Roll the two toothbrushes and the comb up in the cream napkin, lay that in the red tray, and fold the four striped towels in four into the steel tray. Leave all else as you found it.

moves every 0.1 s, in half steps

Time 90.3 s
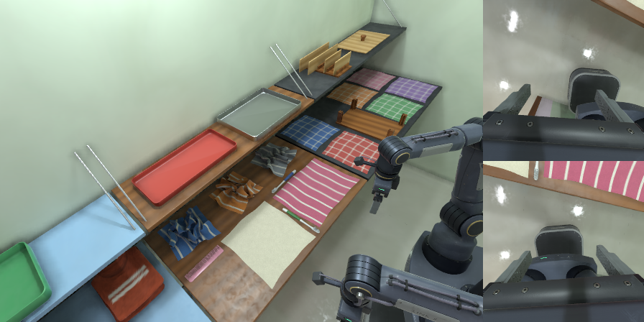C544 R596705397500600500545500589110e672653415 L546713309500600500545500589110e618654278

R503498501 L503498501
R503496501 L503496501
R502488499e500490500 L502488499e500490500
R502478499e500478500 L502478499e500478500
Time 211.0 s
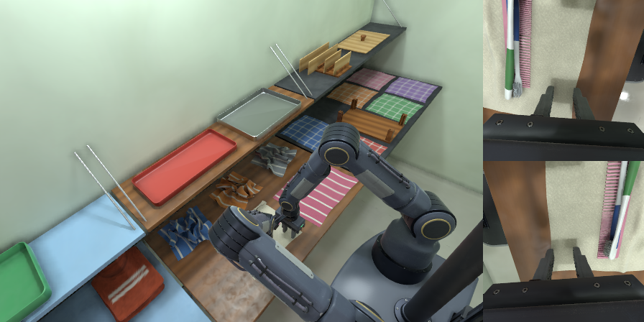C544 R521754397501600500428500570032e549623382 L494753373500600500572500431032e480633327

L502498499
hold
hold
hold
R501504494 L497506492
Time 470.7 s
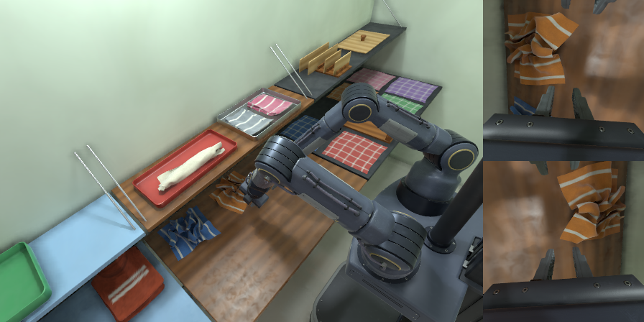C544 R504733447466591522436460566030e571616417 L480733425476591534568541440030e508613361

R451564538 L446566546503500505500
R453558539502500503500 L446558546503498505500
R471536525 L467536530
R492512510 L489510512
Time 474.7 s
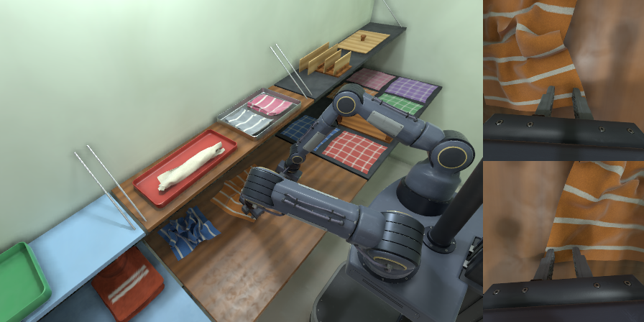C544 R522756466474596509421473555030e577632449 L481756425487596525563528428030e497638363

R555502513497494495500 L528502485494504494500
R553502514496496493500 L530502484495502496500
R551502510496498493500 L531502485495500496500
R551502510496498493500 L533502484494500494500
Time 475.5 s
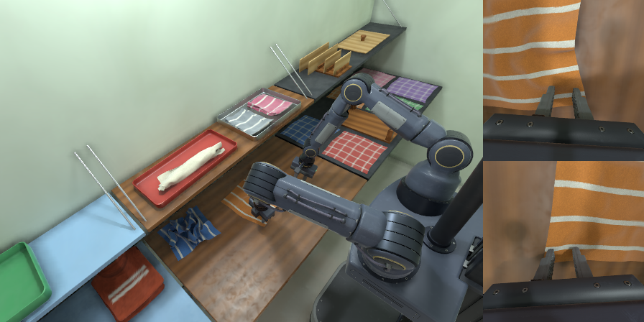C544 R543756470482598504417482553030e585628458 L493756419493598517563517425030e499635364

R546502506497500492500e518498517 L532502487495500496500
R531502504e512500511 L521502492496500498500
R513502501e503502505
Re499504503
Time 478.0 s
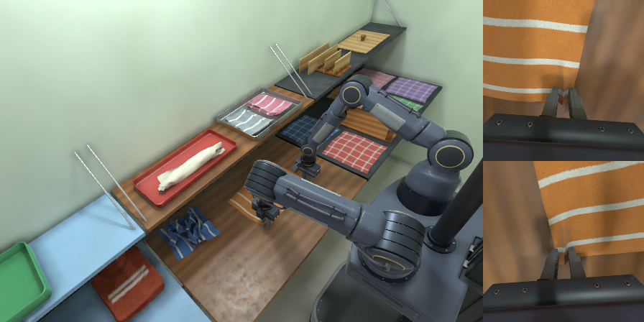C544 R551758470500600500430500572017e583629456 L498758414500600500577500436013e499636367

R502502499500500500493 L502500499500500500493
L502500499500500500495
R502502499500500500497 L502500499500500500497
hold
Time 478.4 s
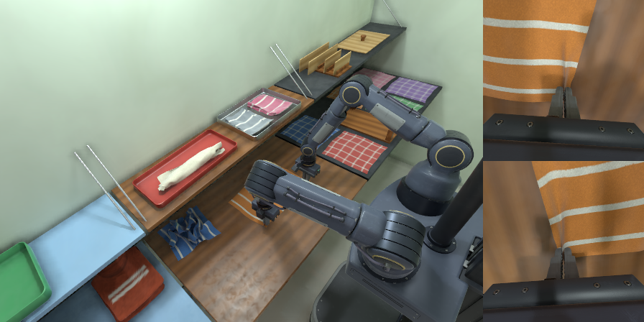C544 R551758470500600500430500572003e583629456 L498758414500600500577500436003e499636367

R503500498500500500497 L502500499500500500497
hold
hold
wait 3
R505496497 L503496498
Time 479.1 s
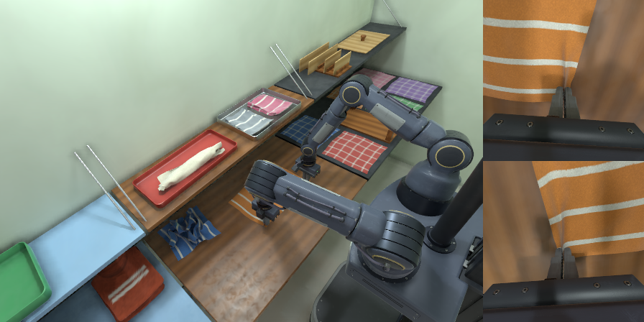C544 R551757469500600500430500572002e583629456 L498758414500600500577500436002e499636366

R508492495500498500500 L506490494500502500500
R510486494 L509484492
R513480490501496502500 L511480488501502502500
R517474485 L514476484501504502500
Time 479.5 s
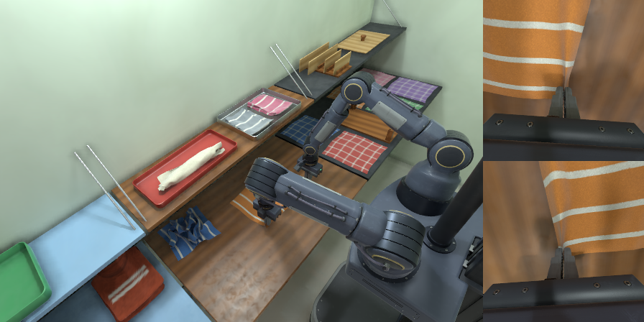C544 R553755468500600500429499570002e584626455 L500755412499600500576500435002e500633366

R523470481500498500500 L519472478500506500500
R527466476 L525466472
R532464473500498500500 L530464469500504500500
R535462469 L531460466500506500500
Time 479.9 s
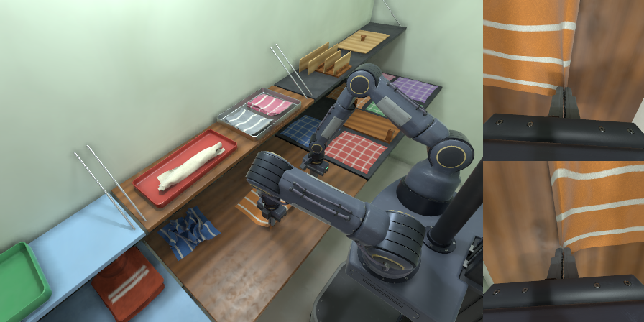C544 R559748463500600500428499569002e587618453 L505748406500600500574501432002e502625363

R536462471e515458479 L532462468e507464474
R532462473e515460479 L530464472
R531464474499498498500e516464480 L530466472
R528466473 L528464473
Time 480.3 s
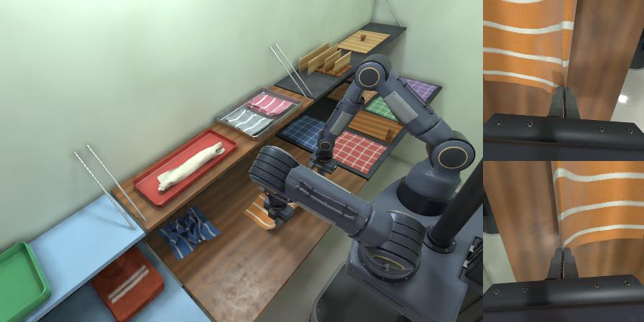C544 R565740457500600500428500569002e590609448 L511740400500600500573500432002e504617358

R529468475 L528466473500502500500
R527466476 L526466474
R529466475 L527466476
R529466475500500500500 L529466475
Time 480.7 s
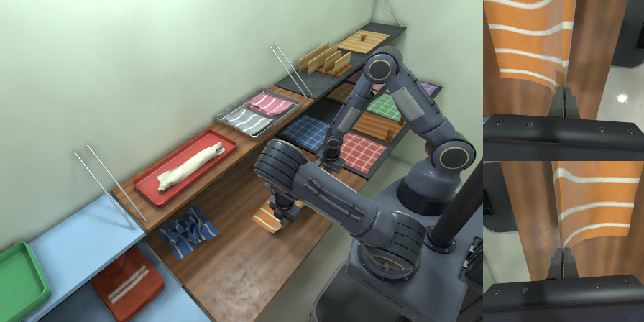C544 R570733452500600500428500569002e595602444 L516733395500600501572501431002e507610354

R526470477 L527470476
R515480486 L515480483
hold
hold
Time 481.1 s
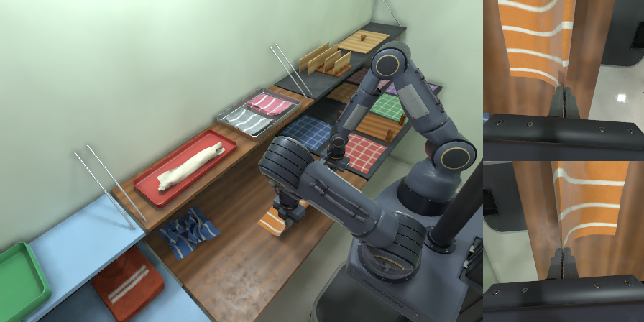C544 R572730449500600500428500569002e598597442 L519730393500600500572500431002e510606351

R503500501
hold
hold
R493496507497500495500 L491498508495500496500
R483496515493500493500 L480496517490500492500
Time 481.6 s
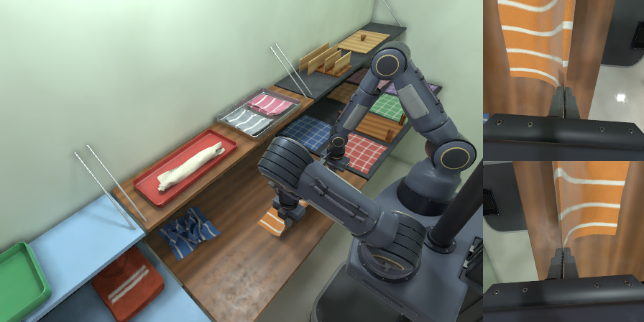C544 R572730450501600499428501569002e598598442 L518730393501600499572499431002e509606351

R478502518492500491500 L475500520492500491500
R478508518493500493500 L477506519494500494500
R477514517494500494500 L477514519494500494500
R480520517495500496500 L477520519494500494500
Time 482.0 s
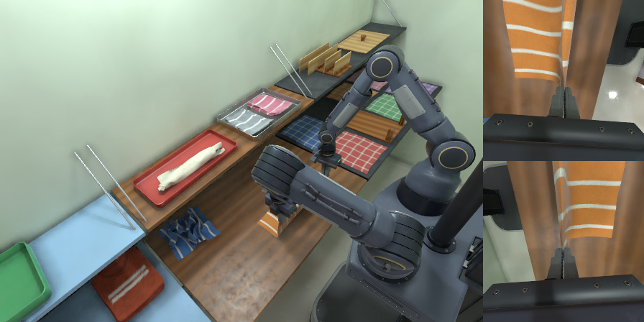C544 R567731454507600494428509569002e597603448 L513731398506600494572491431002e505612352

R480524517495500496500 L477526517494500494500
R480526517494500494500 L477526517495500496500
R480528517494500494500 L478528518495500496500
R480530517496500493500 L478530518494500494500
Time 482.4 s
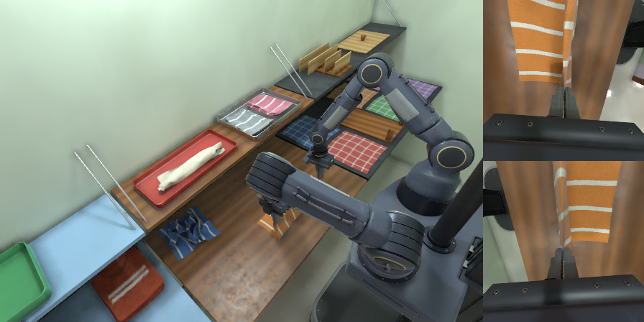C544 R563737457510599489428515568002e593610452 L508737402510599490572485432002e502620356

R482532516496500493500 L478532518494500494500
R483532515494500494500 L479532515495500496500
R485534514495500496500 L483532515495500496500
R485534514495500496500 L483532515494500494500
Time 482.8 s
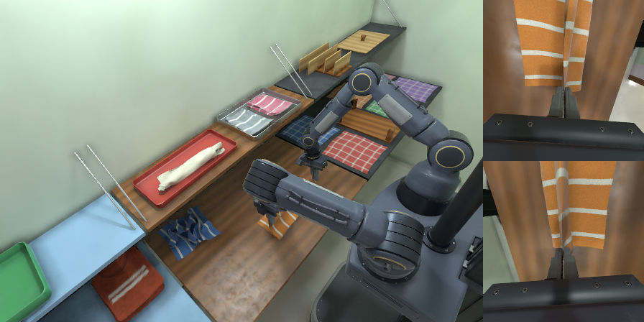C544 R559744461515598486429521568002e589619456 L504744405515598486571480433002e499629360

R486532511497500495500 L484532512
R489528512497500495500 L487530510498500497500
R492526510498500497500 L489526509498500497500
R494526509496500498500 L492526510495500496500
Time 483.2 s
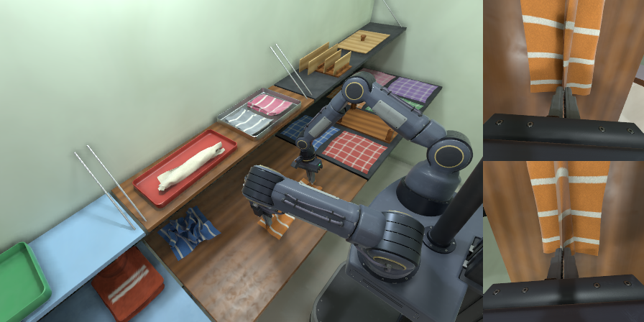C544 R556750463518597483430525567002e586628458 L501751408518597483570476433002e498638363

R493526507496500498500 L493526507
R496524505498500497500 L494522506496500498500
R498514501 L497514502
L500504500
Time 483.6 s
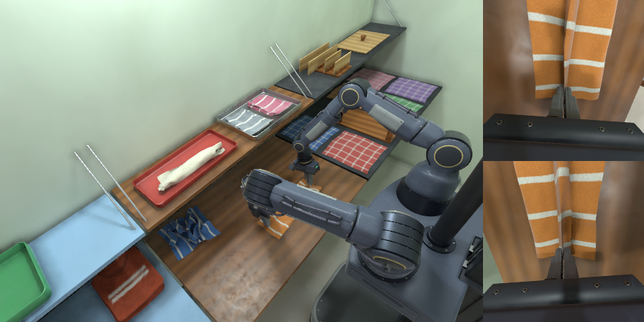C544 R555755464520596481431527567002e584633459 L499755410520596481570472434002e497644366

hold
hold
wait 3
L499500498
hold
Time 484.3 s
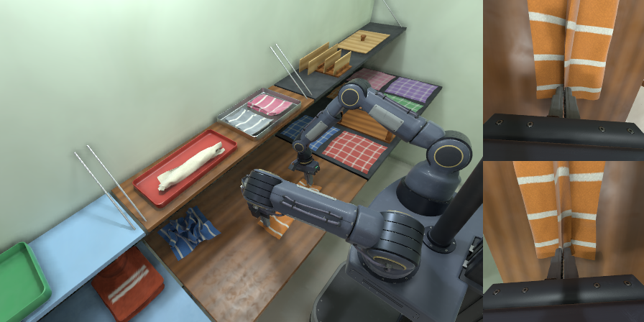C544 R555755464520596481431527567002e584633459 L499755409520596481570472434002e497644366

L501498497
R503500501
hold
R503494498 L503494498501502502500
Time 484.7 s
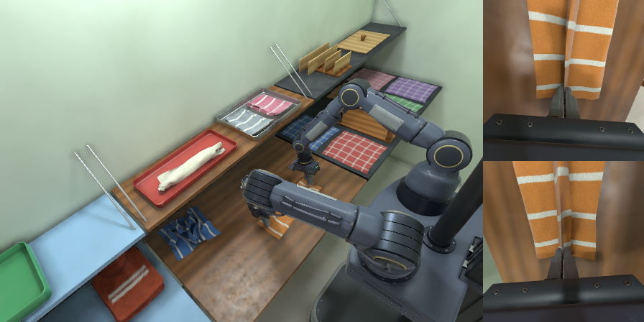C544 R555755464520596481431527567002e584633459 L499755409520596481570472434002e497643366

R513480490502500503500 L506482494504502502500
R520468483506500506500 L511468491506500506500
R525462480507500507500 L515462486507500507500
R527464479506500506500 L515464486507500507500
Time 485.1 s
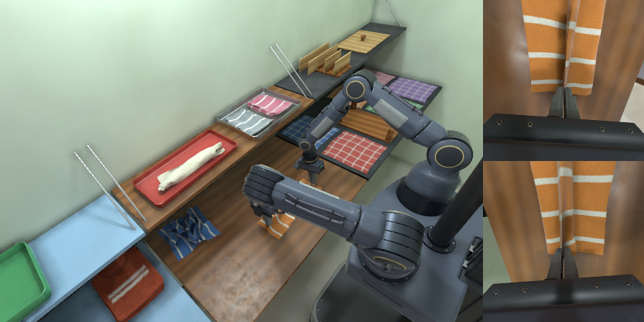C544 R558749461515598485430522568002e586625457 L501749407516598485570478432002e498636363

R527466479506500506500 L518468487506500506500e503464479
R528468478507500507500 L518468484505500508500e506460480
R531468474507500507500 L522468479505500508500
R534468472508500509500 L527466476508500509500
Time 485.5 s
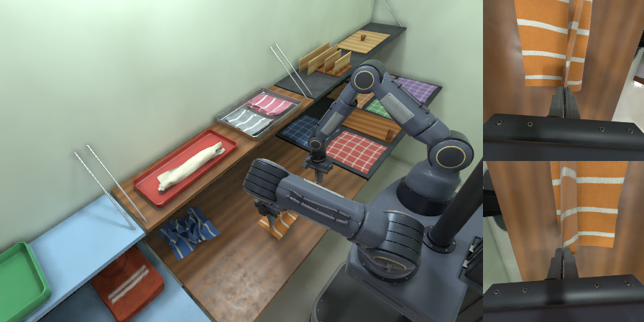C544 R564743456510599489429515568002e590615454 L505743404511599490572485432002e499627359

R538468469510500508500 L531468474508500509500
R536472471510500508500 L530472472508500509500
R530478476510500508500 L524478478509500511500
R518486487507500507500 L515486486507500507500
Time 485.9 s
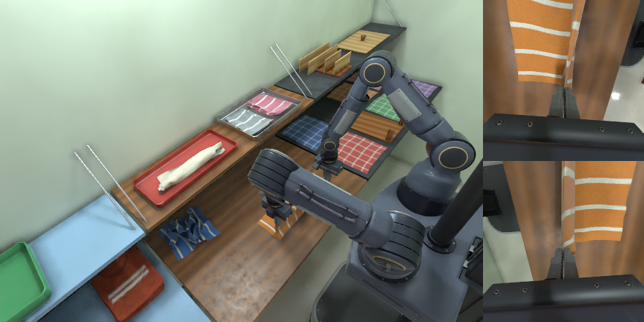C544 R570738450504600496428506569002e593606447 L510738399504600497572495431002e503617355

R503494501501500502500 L504494495501500502500
R490500511497500495500 L493500504495500496500
R478506521493500493500 L486506511491500494500
R472508527493500493500 L482508516493500493500
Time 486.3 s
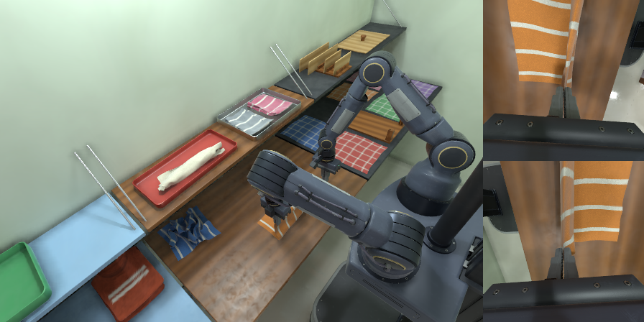C544 R567738453506600493428509569002e593606449 L509738401507600493572491431002e503618355

R470510531493500493500 L482510516494500494500
R470512528493500493500e485534517 L481510514494500494500
R473516524494500494500e481536514 L483514515494500494500
R476520522496500493500e482538516 L482518513494500494500
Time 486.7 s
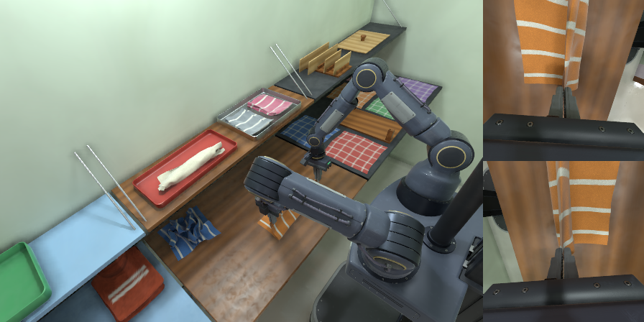C544 R561741459511599489429516568002e591613453 L505741404511599489572484432002e500624357

R479524520496500493500e483542518 L484524512494500494500
R481526519494500494500 L485526514494500494500
R482526516495500496500 L487528513494500494500
R485526517495500496500 L487526510495500496500
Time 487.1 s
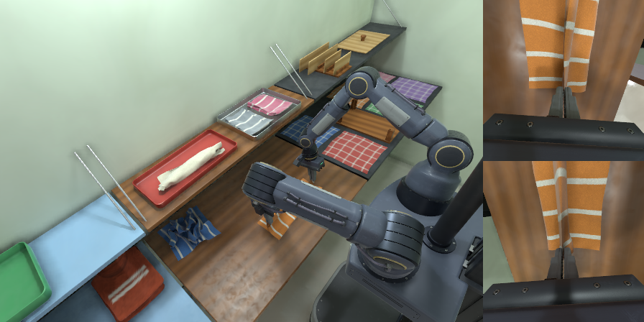C544 R557746462515598485430521568002e588622456 L501747407516598485571478433002e498632361

R489526512497498495500 L489524509495500496500
R490526511497500495500 L491524508
R492524510498500497500 L494524506496500498500
R492522510496500498500 L494524506496500498500
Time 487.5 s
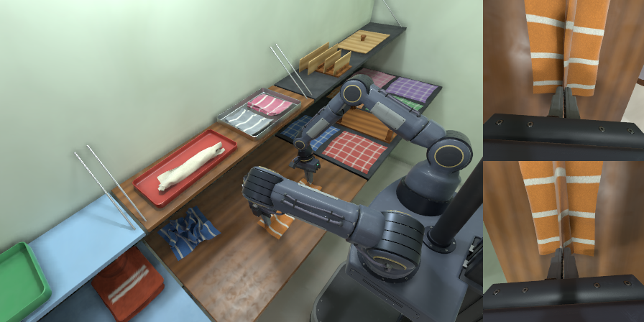C544 R554752465518597483430525567002e585629458 L500752409518597483570475434002e498639364

R494522509496500498500 L496522505498500497500
R496520505498500497500 L497520502498502497500
R498510501
hold
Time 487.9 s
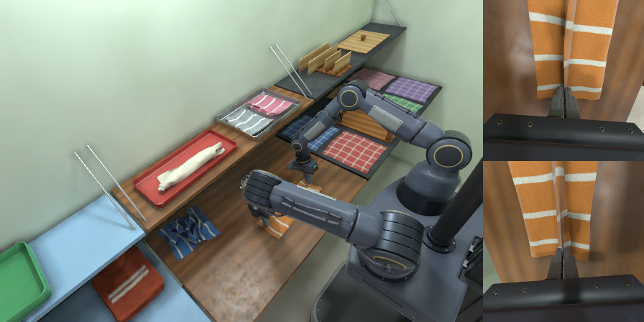C544 R553755466520596481431527566002e584635459 L499755410520596481569473433002e497644365

L502498499
hold
R501498502500500500510 L500500500500500500510
R498496504501500502509 L497498502501500502509
R496496505502500503520 L495496503502500503520
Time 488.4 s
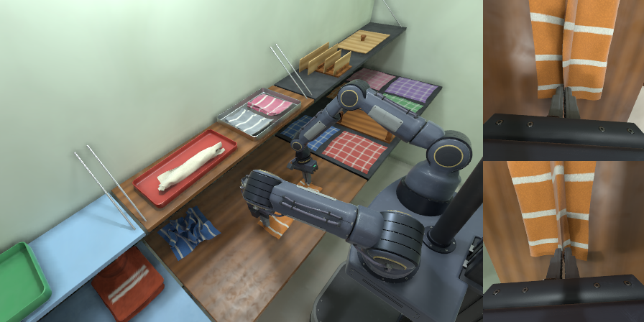C544 R553755466519596482430527567011e584634459 L498755410519596482570474433002e497644365

R494494506503500505500 L494494506503500505500
R493496507505500504513 L494496509503500505523
R489496509506500506500 L492498510506500506500
R487498510508500509509 L489498512507500507516
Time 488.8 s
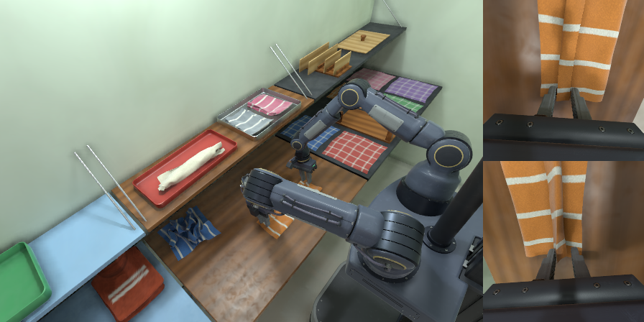C544 R551754468516598485430522568029e584633459 L496755412516598485571479432028e498642366

R487498513509500511500 L487498513508500509500
R487498513508500509504 L487498513509500511504
R487498513508500509500 L487498513511500510500
R487496513509500511500 L487496513510500508500
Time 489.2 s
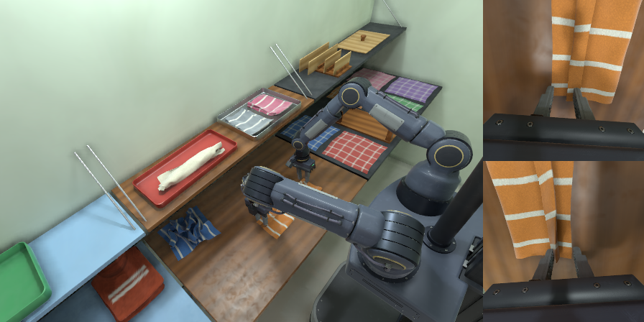C544 R548754471509599491428513569033e584632458 L493755415509599492572488431032e498641366

R489490512508500509500 L489488512508500509500
R489480512507500507500 L490480511508500509500
R492474510507500507500 L492470510507500507500
R495468503507498507503 L494466506506498506503
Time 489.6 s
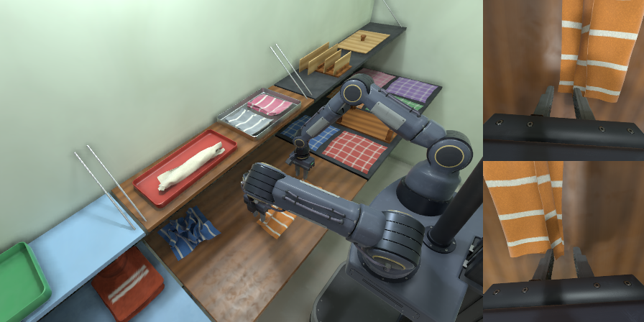C544 R546751473504600496428506569033e585628457 L491752417504600496572494431032e499637365

R500466496506492506500 L502464503503492505500
R504468483504486502504 L514466500502486503504
R508468471501484502500 L528468499502484503500
R510466459501484502500 L538466497502484503500e512464497
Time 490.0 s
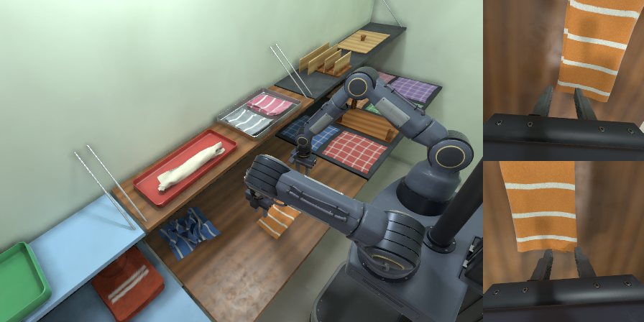C544 R546744469501600499422502562037e586621455 L494744417501600499579498438036e501629364

R515464448502484503500 L549466495502484503500
R515468448502486503500 L547468496503486501500
R510480468501492502500 L530480495501492502500
hold
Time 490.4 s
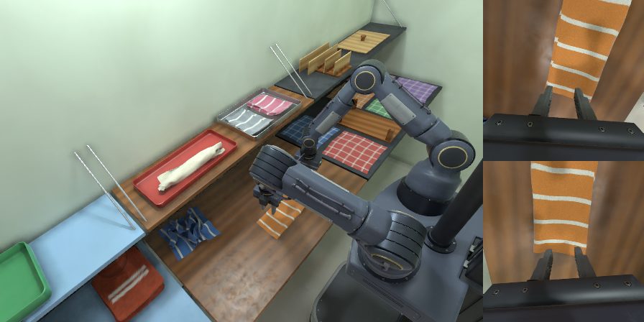C544 R548739461499600500417499556037e588613450 L502739416499600500583501445036e504622364

hold
hold
hold
hold
R501498497
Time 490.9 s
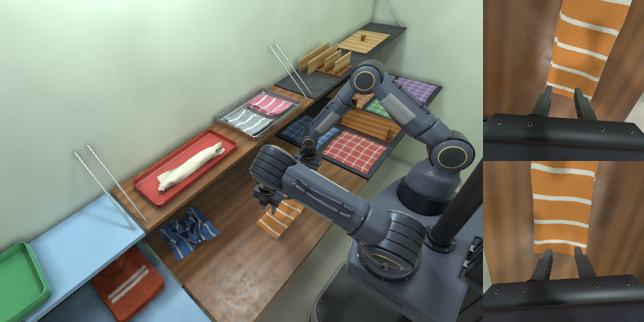C544 R548739461500600500417500556037e588613450 L501739416500600500583500444036e504622364

hold
hold
R502500499
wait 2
R504500488500508500500 L504500507502508499500
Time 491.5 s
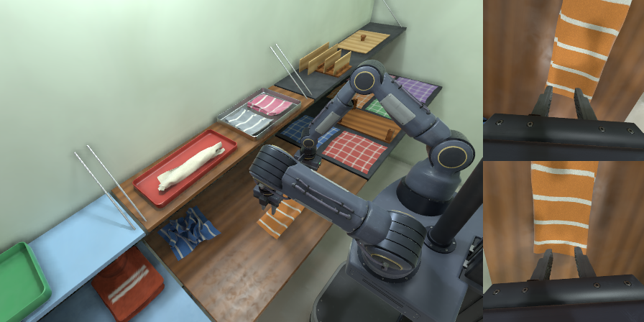C544 R548739461500600500417500556037e588613450 L501739416500600500583500444036e504622364

R506502475499520503503 L506502517501520497503
R507504465499528503500 L505504523501528497500
R507504465499530503500 L504504526501530497500
R507504465497530502500 L506504525503530498500
